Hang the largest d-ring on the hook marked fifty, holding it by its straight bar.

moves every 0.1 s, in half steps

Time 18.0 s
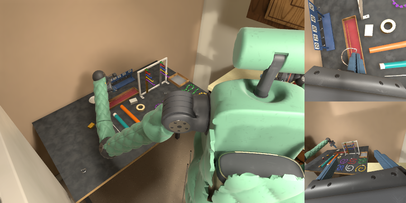C545 R663705512418509556556499583110e724758369 L419770546528589536528528408002e434751407

L536500609511508504500e528486599
L540504606511508504500e533488598
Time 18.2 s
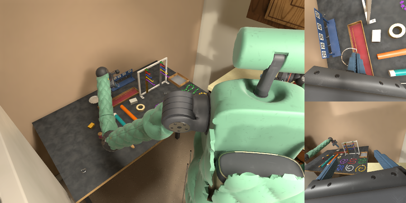C545 R663705512418509556556499583110e724758369 L422770558527588538525532408002e436750417

L544506606511508506500e540486597
L552508606511508506500e545486597
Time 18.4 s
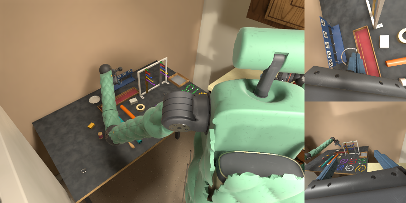C545 R663705512418509556556499583110e724758369 L426771569527588540521535409002e440748426

L555510603511508506500e549484593
L560516599511506506500e552486588
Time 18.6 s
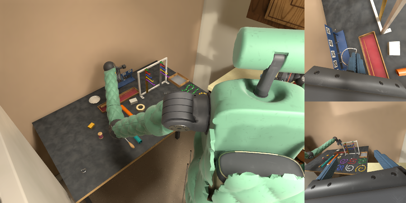C545 R663705512418509556556499583110e724758369 L430772577527587541519537409002e444747435

L565518595512506507500e557486584
L568522585511508508500e559488576
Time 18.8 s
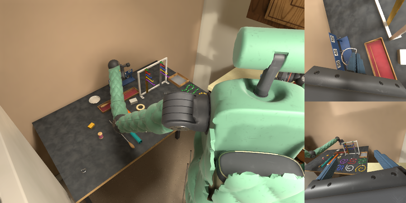C545 R663705512418509556556499583110e724758369 L436774588526586544516541410002e449745443

L568520576510506508500e557488570
L554516555507504504500e545490554
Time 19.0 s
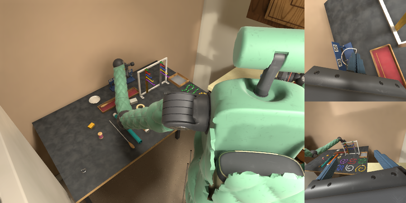C545 R664705512418509556556499583110e724758369 L444777599525585546512545411002e454744449

L539510533505504503500e534494537
L520504513
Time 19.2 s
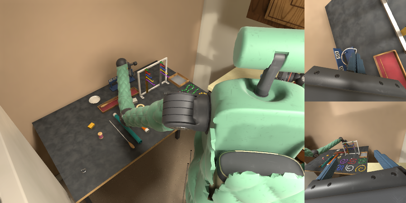C545 R664705512418509556556500583110e724758369 L448779603525584548510547412002e457744452

hold
hold
